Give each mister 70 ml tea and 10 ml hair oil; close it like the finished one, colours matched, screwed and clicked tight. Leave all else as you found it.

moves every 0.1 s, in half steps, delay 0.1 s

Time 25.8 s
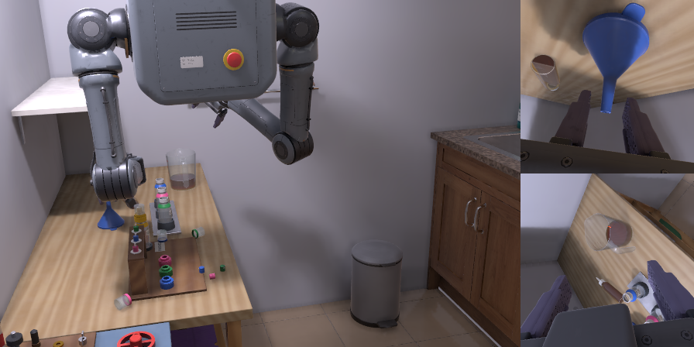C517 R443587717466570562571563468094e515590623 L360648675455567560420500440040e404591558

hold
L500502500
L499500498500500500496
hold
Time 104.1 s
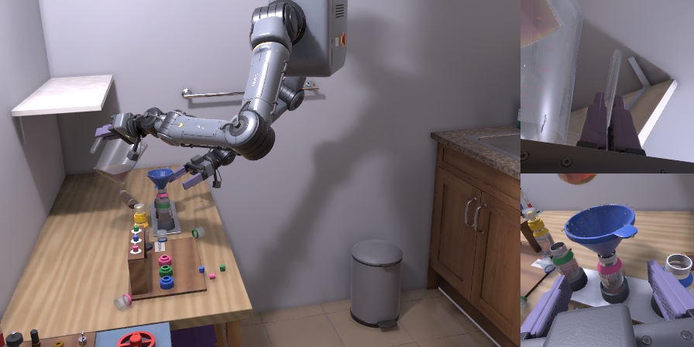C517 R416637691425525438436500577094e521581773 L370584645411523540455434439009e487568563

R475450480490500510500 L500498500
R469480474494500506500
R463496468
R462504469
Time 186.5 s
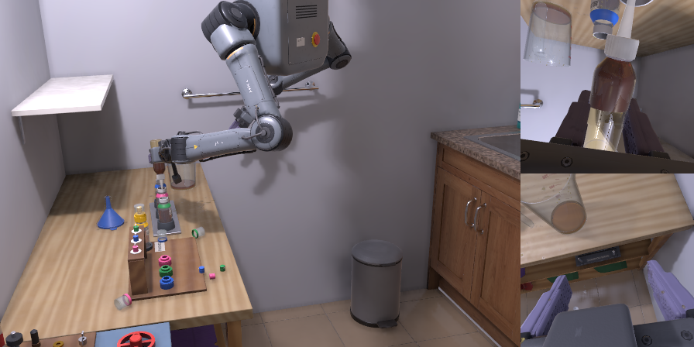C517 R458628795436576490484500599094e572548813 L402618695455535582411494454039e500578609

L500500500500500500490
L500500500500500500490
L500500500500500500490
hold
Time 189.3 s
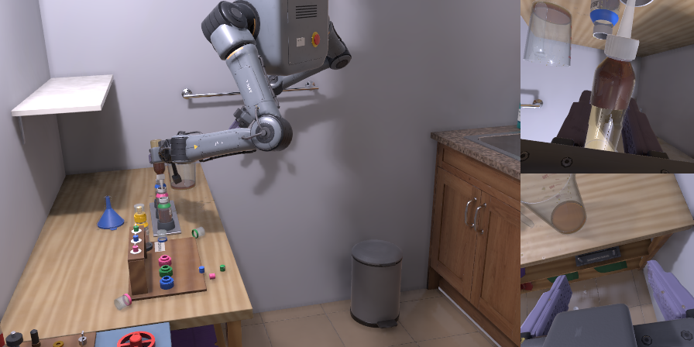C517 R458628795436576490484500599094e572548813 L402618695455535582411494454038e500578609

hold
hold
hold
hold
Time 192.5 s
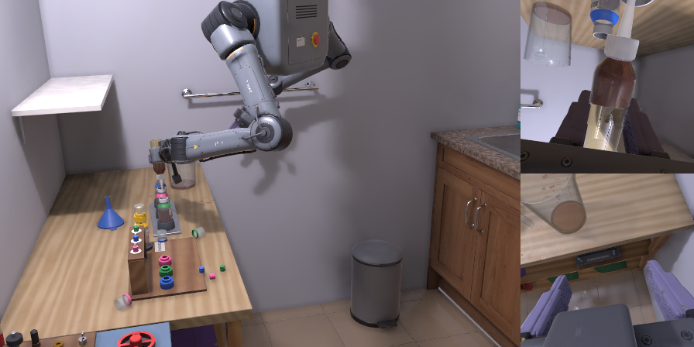C517 R458628795436576490484500599094e572548813 L402618695455535582411494454040e500578609

L500500500500500500490
hold
hold
hold
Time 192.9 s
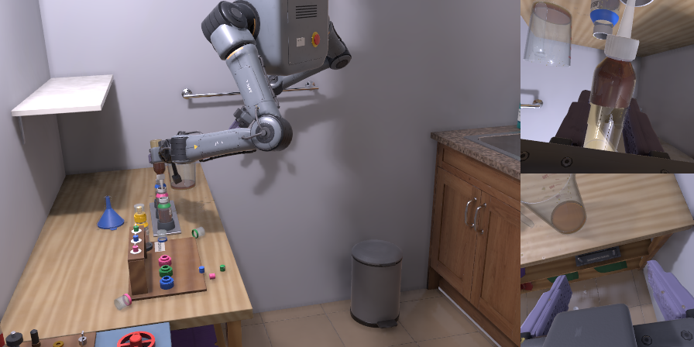C517 R458628795436576490484500599094e572548813 L402618695455535582411494454039e500578609

L500498500500500500490
L500498500500500500490
L500500500500500500490
hold
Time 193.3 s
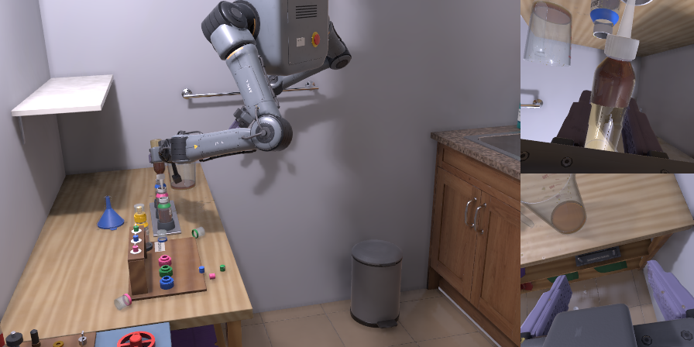C517 R458628795436576490484500599094e572548813 L402618695455535582411494454038e500578609

hold
hold
hold
hold
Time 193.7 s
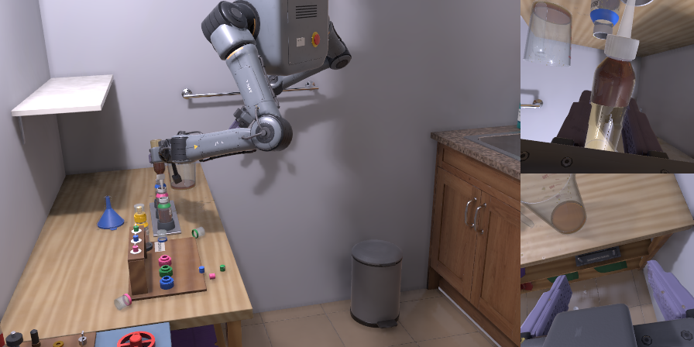C517 R458628795436576490484500599094e572548813 L402618695455535582411494454038e500578609

hold
hold
hold
hold
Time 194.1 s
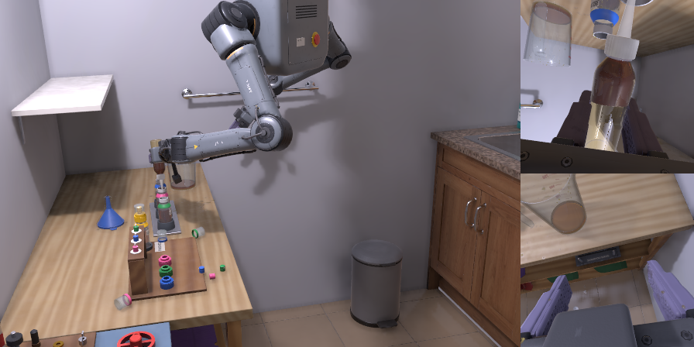C517 R458628795436576490484500599094e572548813 L402618695455535582411494454038e500578609

hold
hold
hold
hold
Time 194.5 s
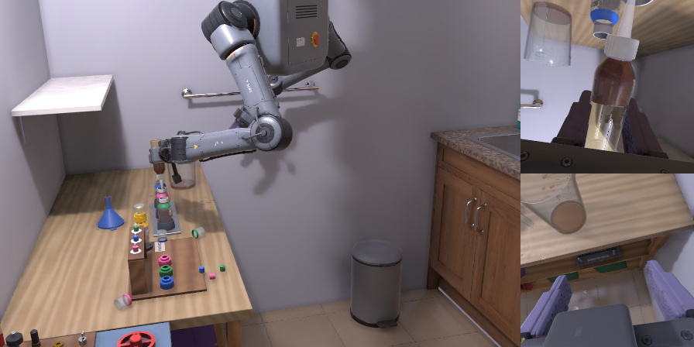C517 R458628795436576490484500599094e572548813 L402618695455535582411494454038e500578609

hold
hold
hold
hold
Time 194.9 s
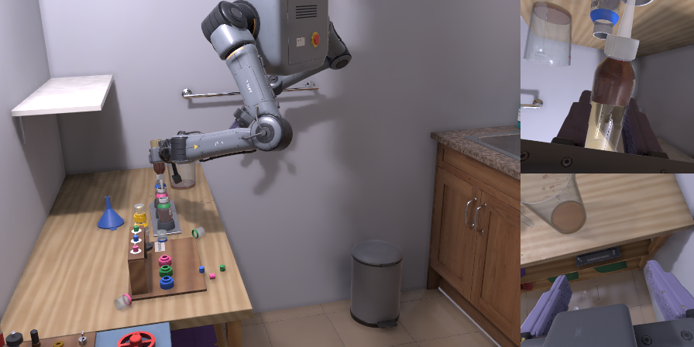C517 R458628795436576490484500599094e572548813 L402618695455535582411494454038e500578609

hold
hold
hold
hold
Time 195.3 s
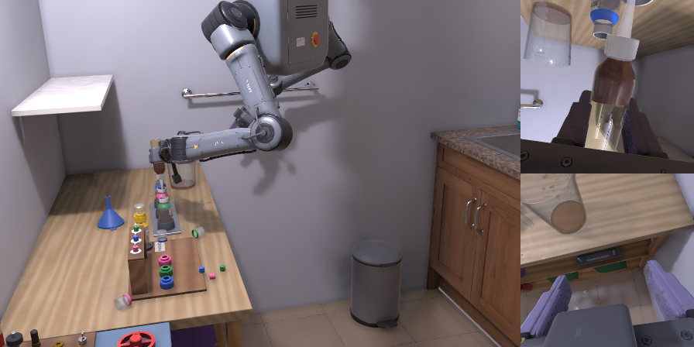C517 R458628795436576490484500599094e572548813 L402618695455535582411494454038e500578609

hold
hold
hold
L500500500500500500508
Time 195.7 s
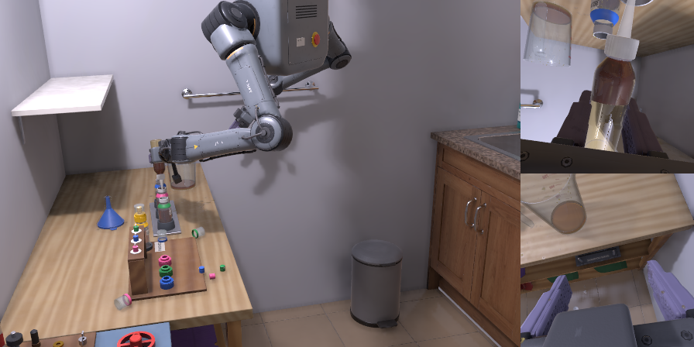C517 R458628795436576490484500599094e572548813 L402618695455535582411494454038e500578609

hold
hold
hold
hold
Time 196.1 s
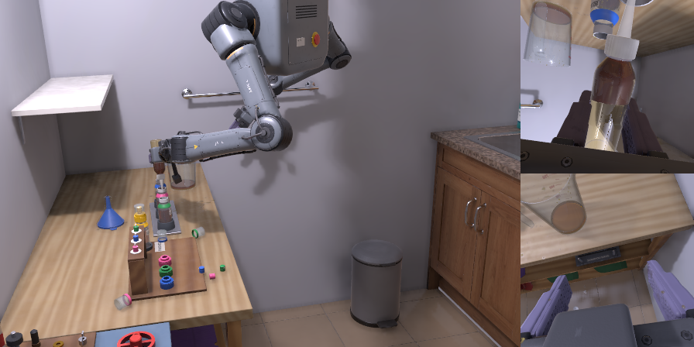C517 R458628795436576490484500599094e572548813 L402618695455535582411494454038e500578609

L500500500500500500508
hold
L500500500500500500508
hold
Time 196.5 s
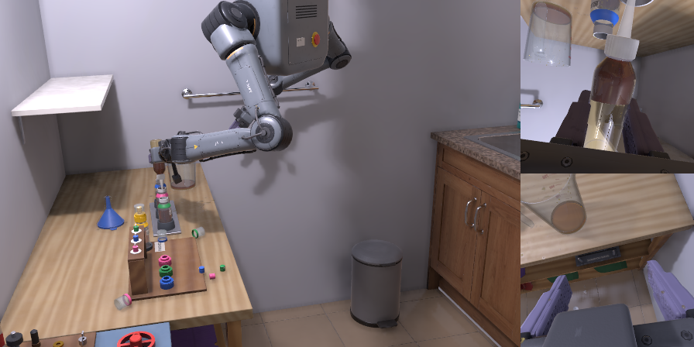C517 R458628795436576490484500599094e572548813 L402618695455535582411494454039e500578609

hold
hold
hold
hold
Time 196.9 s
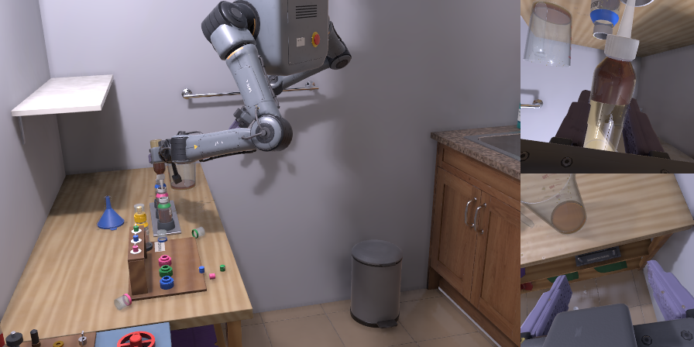C517 R458628795436576490484500599094e572548813 L402618695455535582411494454039e500578609

hold
hold
hold
hold
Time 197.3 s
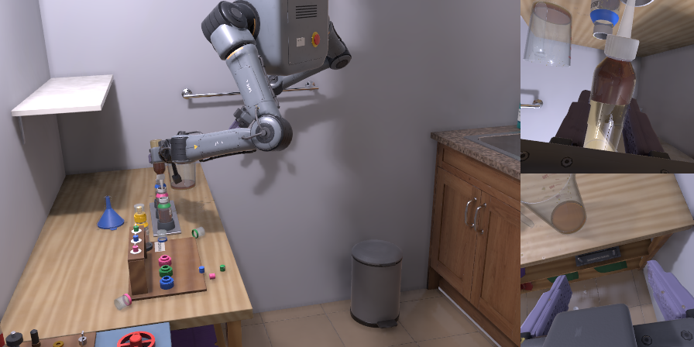C517 R458628795436576490484500599094e572548813 L402618695455535582411494454039e500578609

hold
hold
hold
hold
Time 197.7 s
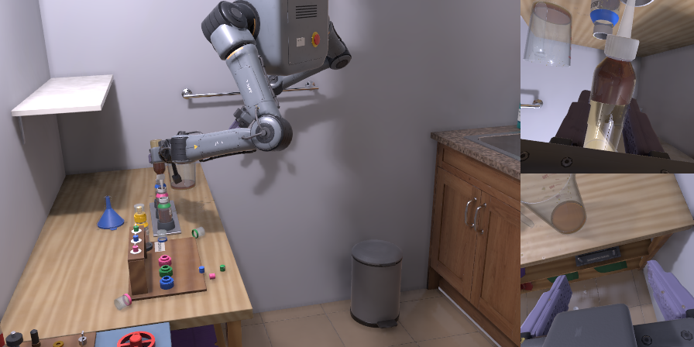C517 R458628795436576490484500599094e572548813 L402618695455535582411494454039e500578609

hold
L500476500
L498458505e503500501
L491462533e493514520
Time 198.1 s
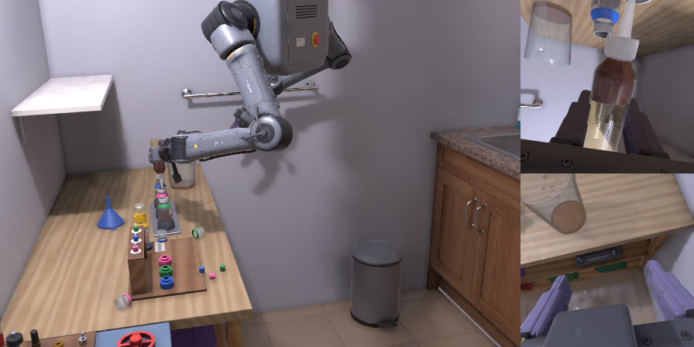C517 R458628795436577490484500599094e572548813 L402616695455535582411494454039e500578609

L482476565
L477488589
L477500593
L482512574
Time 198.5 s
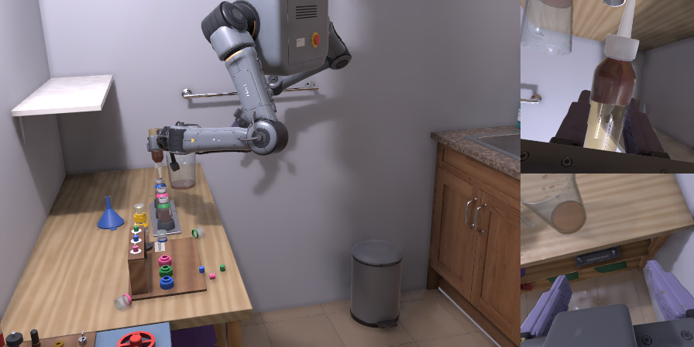C517 R457628795436576490485500599094e572548813 L398611711455535582411494454039e494585620

L490522547
L496532521
L498536504
L500522500
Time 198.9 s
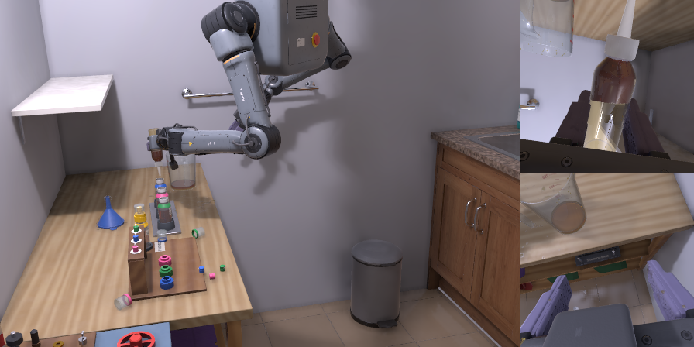C517 R458628795436577490484500599094e572548813 L395616720455535582411494454039e492587625

hold
L500500500
hold
L499500498500500500490
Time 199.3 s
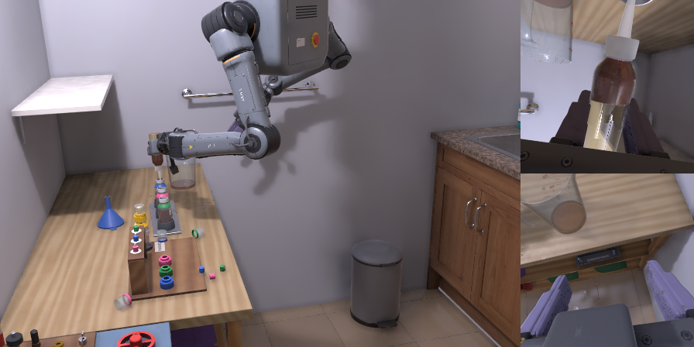C517 R458628795436576490484500599094e572548813 L396618720455535582411494454039e492587625

hold
L500500500
hold
L500500500500500500490
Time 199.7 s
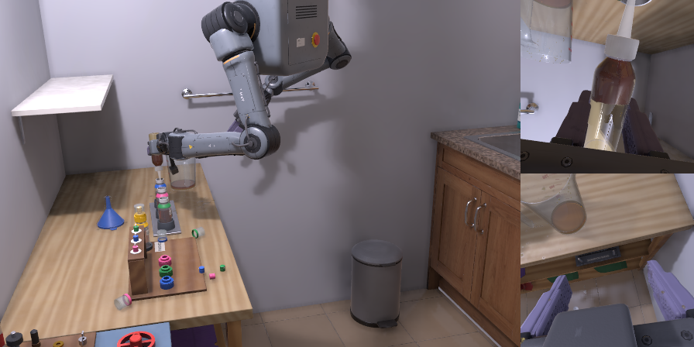C517 R457628795436576490484500599094e572548813 L395618719455535582411494454038e492587625

L500500500500500500490
L500500500500500500490
hold
hold
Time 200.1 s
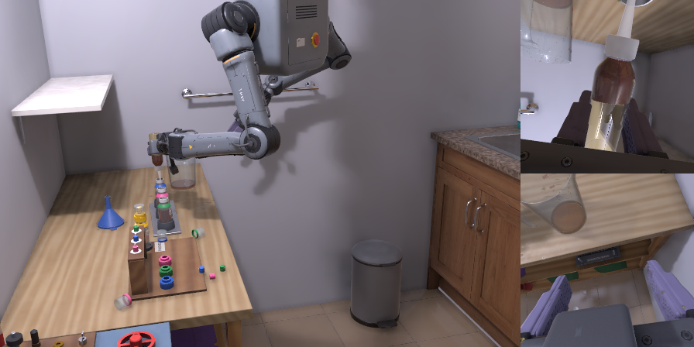C517 R458628795436576490484500599094e572548813 L395618719455535582411494454038e492587625

hold
hold
hold
hold
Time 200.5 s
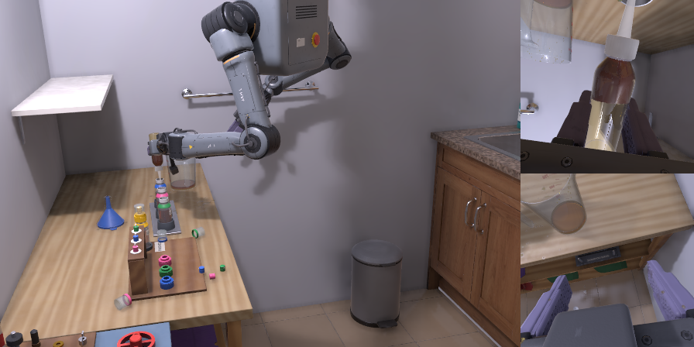C517 R458628795436576490484500599094e572548813 L395618719455535582411494454038e492587625

hold
hold
hold
hold
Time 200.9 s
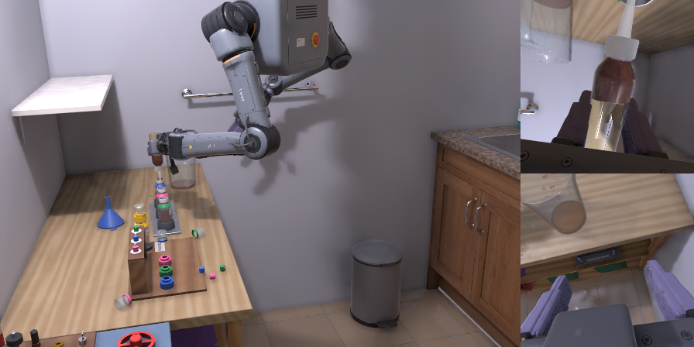C517 R458628795436576490484500599094e572548813 L395618719455535582411494454038e492587625

hold
hold
hold
hold
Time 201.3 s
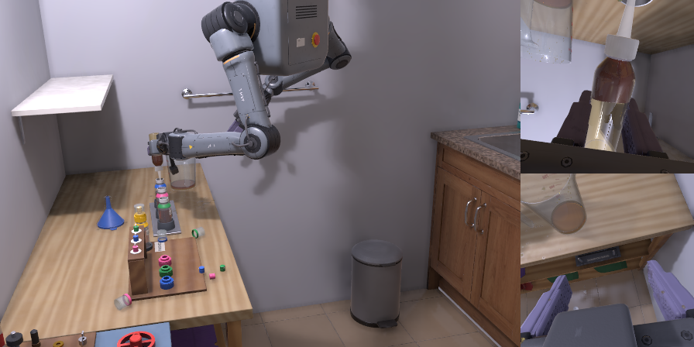C517 R458628795436576490484500599094e572548813 L395618719455535582411494454038e492587625

hold
hold
hold
hold
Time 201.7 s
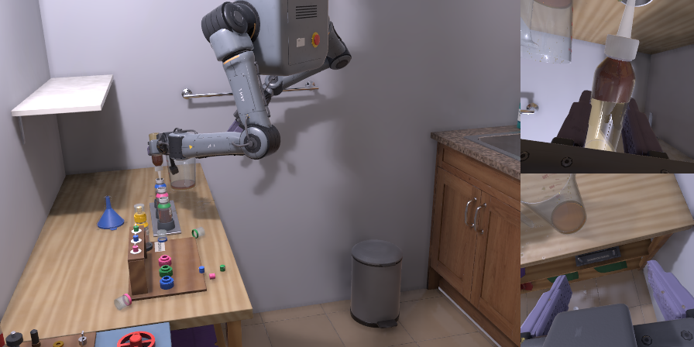C517 R458628795436576490484500599094e572548813 L395618719455535582411494454038e492587625

hold
hold
hold
hold
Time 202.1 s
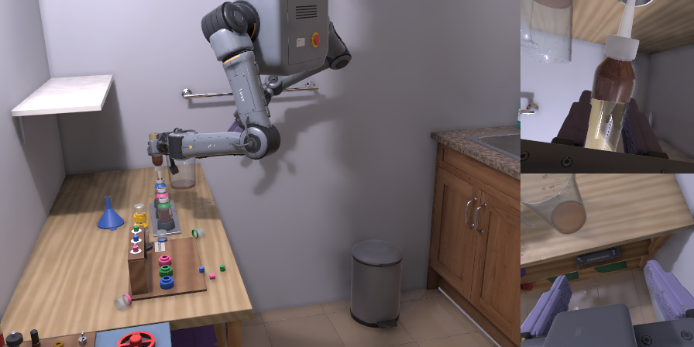C517 R458628795436576490484500599094e572548813 L395618719455535582411494454038e492587625

hold
hold
hold
hold
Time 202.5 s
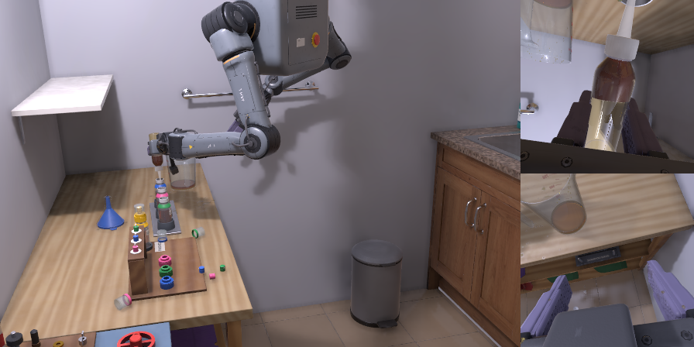C517 R458628795436576490484500599094e572548813 L395618719455535582411494454038e492587625

hold
hold
hold
hold
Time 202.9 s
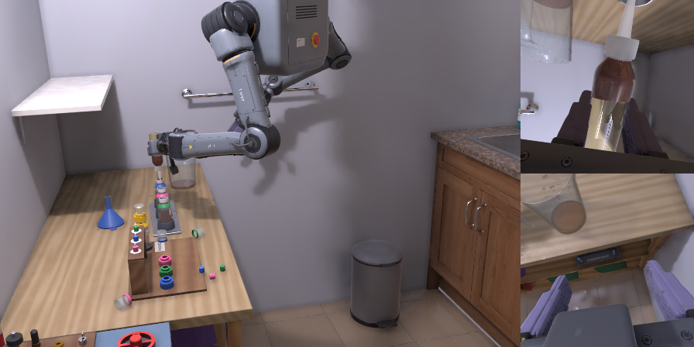C517 R458628795436576490484500599094e572548813 L395618719455535582411494454038e492587625

hold
hold
hold
hold
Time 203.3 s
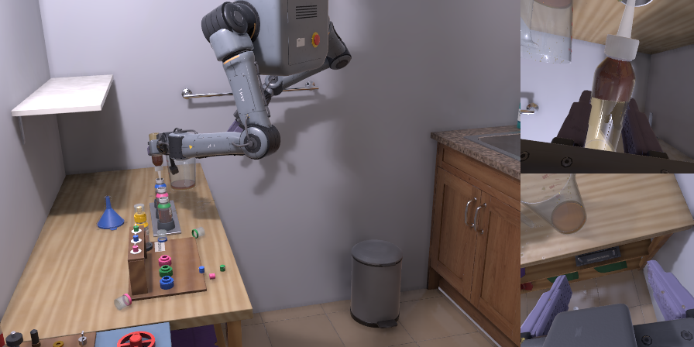C517 R458628795436576490484500599094e572548813 L395618719455535582411494454038e492587625

hold
hold
L500500500500500500508
hold
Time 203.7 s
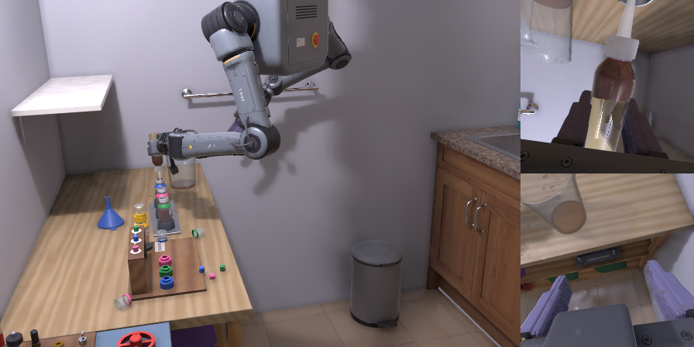C517 R458628795436576490484500599094e572548813 L395618719455535582411494454038e492587625

hold
hold
hold
L500498500500500500508
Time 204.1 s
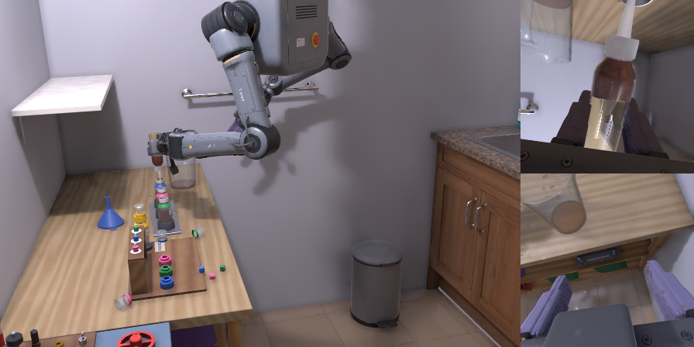C517 R458628795436576490484500599094e572548813 L395618719455535582411494454039e492587625

hold
L500500500500500500508
hold
hold
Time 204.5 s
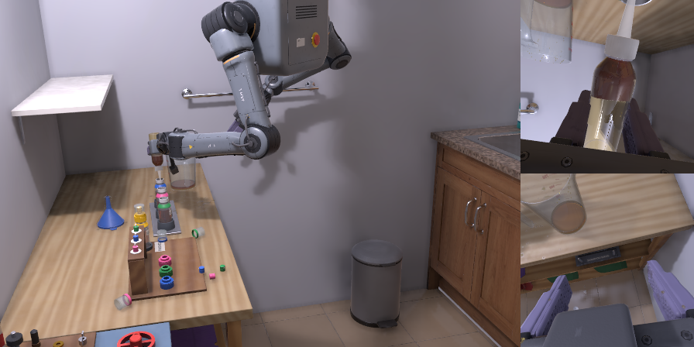C517 R458628795436576490484500599094e572548813 L395618719455535582411494454039e492587625

hold
hold
hold
hold
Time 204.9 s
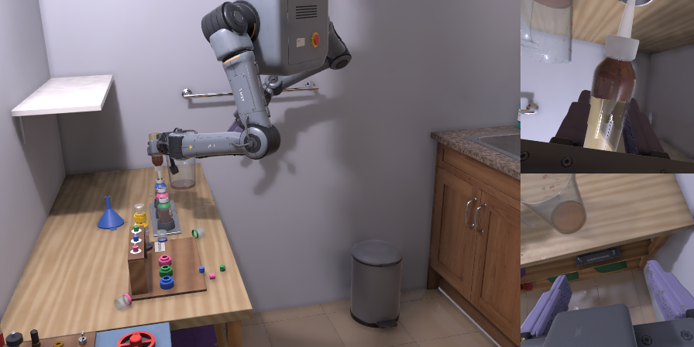C517 R458628795436576490484500599094e572548813 L395618719455535582411494454039e492587625

hold
hold
L500500500500500500490
hold
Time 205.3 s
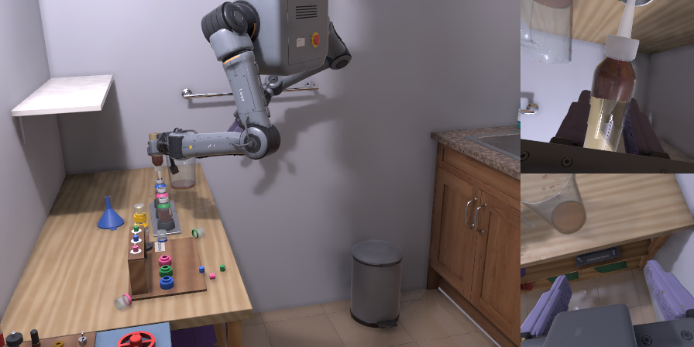C517 R458628795436576490484500599094e572548813 L395618719455535582411494454039e492587625

hold
hold
L500500500500500500490
L500500500500500500490
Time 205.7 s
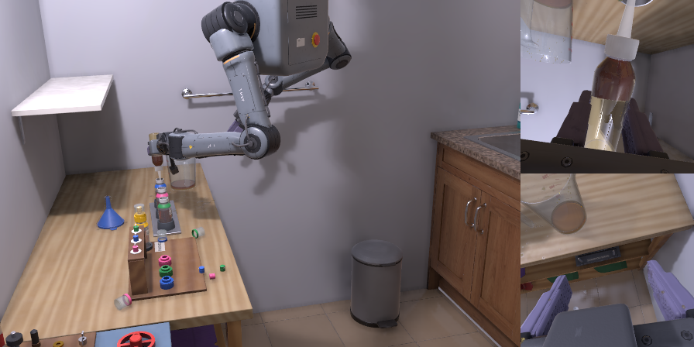C517 R458628795436576490484500599094e572548813 L395618719455535582411494454038e492587625

L500500500500500500490
hold
hold
hold
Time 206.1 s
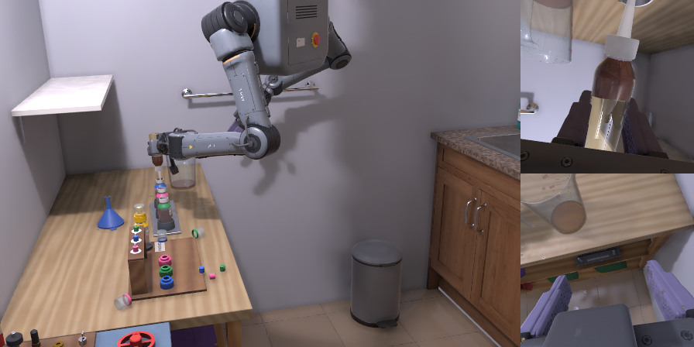C517 R458628795436576490484500599094e572548813 L395618719455535582411494454038e492587625

hold
hold
hold
hold
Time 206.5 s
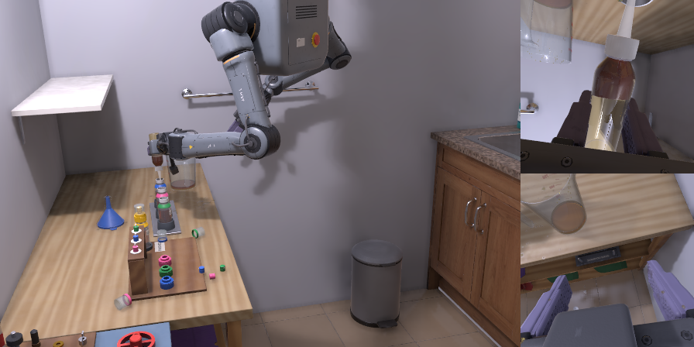C517 R458628795436576490484500599094e572548813 L395618719455535582411494454038e492587625

hold
hold
hold
hold
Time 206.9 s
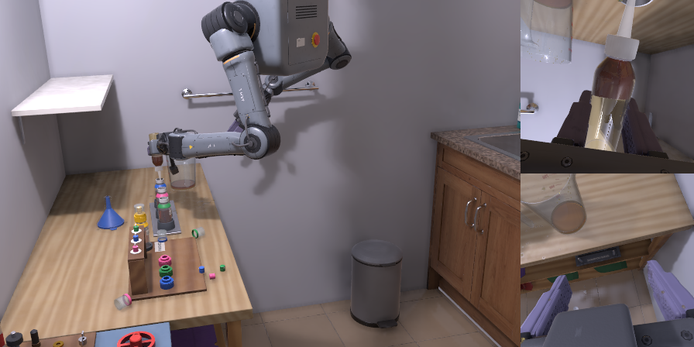C517 R458628795436576490484500599094e572548813 L395618719455535582411494454038e492587625

hold
hold
hold
hold
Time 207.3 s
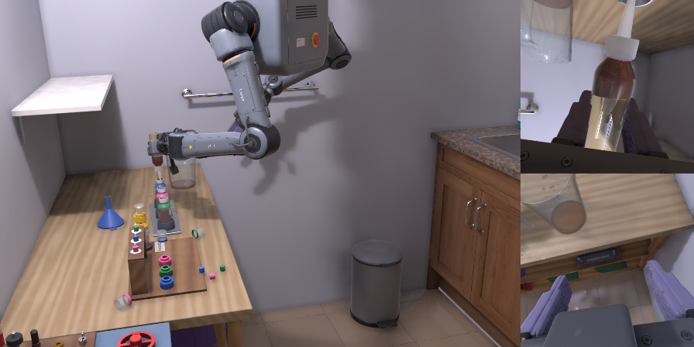C517 R458628795436576490484500599094e572548813 L395618719455535582411494454038e492587625

hold
hold
hold
hold
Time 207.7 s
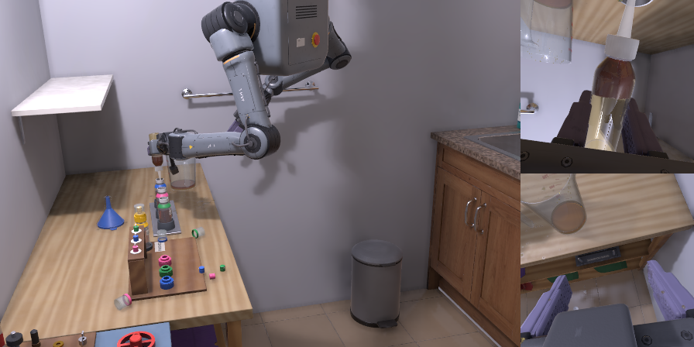C517 R458628795436576490484500599094e572548813 L395618719455535582411494454037e492587625

hold
hold
hold
hold
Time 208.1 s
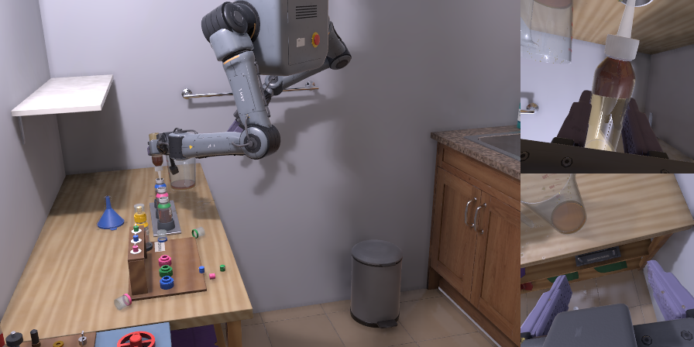C517 R458628795436576490484500599094e572548813 L395618719455535582411494454037e492587625

hold
hold
hold
hold
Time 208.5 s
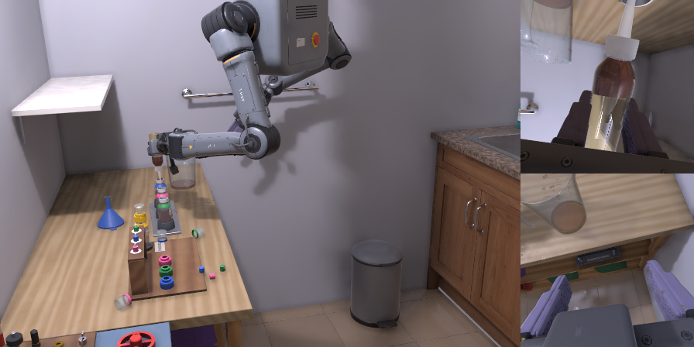C517 R458628795436576490484500599094e572548813 L395618719455535582411494454037e492587625

hold
hold
hold
hold
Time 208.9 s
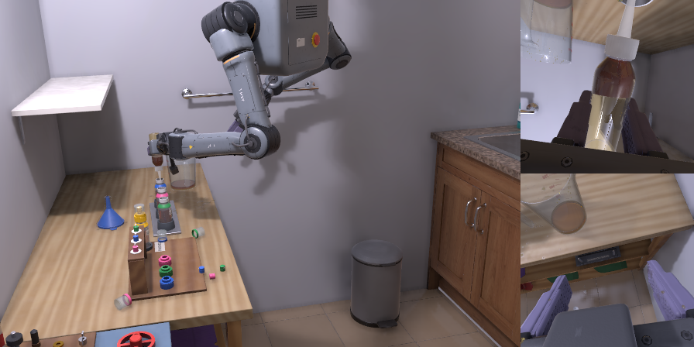C517 R458628795436576490484500599094e572548813 L395618719455535582411494454037e492587625

hold
hold
hold
hold
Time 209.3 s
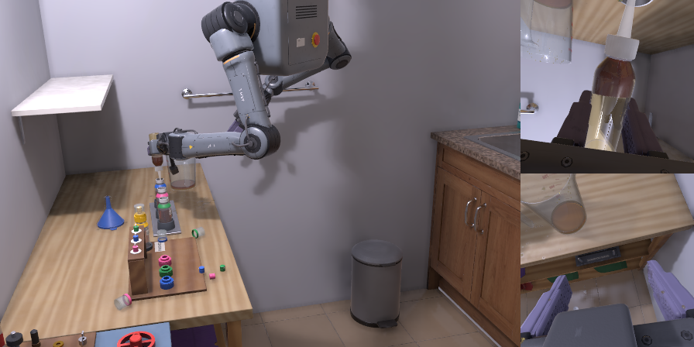C517 R458628795436576490484500599094e572548813 L395618719455535582411494454037e492587625

hold
hold
L500498500500500500508
hold
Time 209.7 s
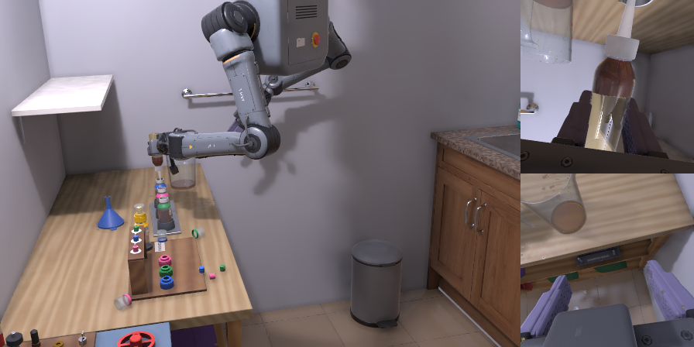C517 R458628795436576490484500599094e572548813 L395618719455535582411494454037e492587625

L500500500
hold
L500500500500500500508
L500500500500500500508
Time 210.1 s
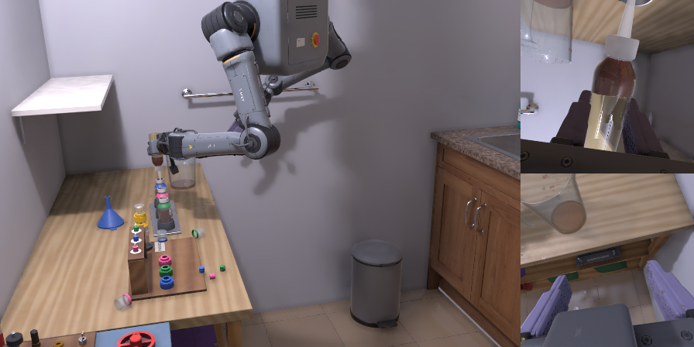C517 R458628795436576490484500599094e572548813 L395618719455535582411494454039e492587625

hold
L500500500500500500508
hold
hold
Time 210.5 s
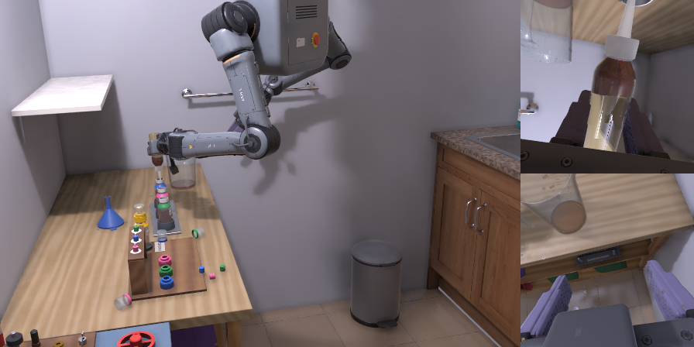C517 R458628795436576490484500599094e572548813 L395618719455535582411494454039e492587625

hold
hold
L500476500
L497460499496502505500
